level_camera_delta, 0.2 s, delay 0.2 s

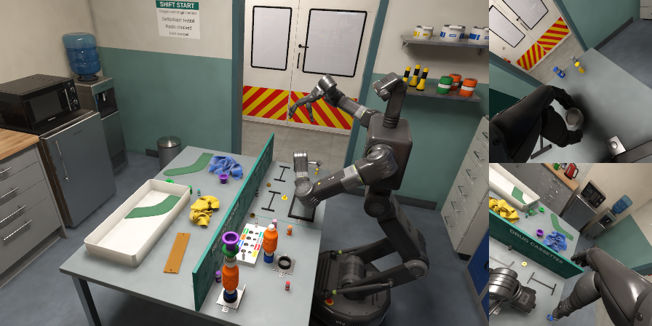R 320 618 1553, 0 100 0, -94 0 35, 96, tips 15 -12 123, 21 106 124, 4 106 125, -13 107 122, -28 104 102. L 359 981 1520, 0 100 0, -30 0 -96, 51, tips 15 -14 124, 24 -80 125, 6 -79 125, -10 -40 65, -21 -39 59. Base. Camera 1009, 1 50 86, 100 -3 0

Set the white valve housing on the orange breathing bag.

R500500500 L500501500500500500489t500494500i500507500m500505500r500500501l500500500 B500500500
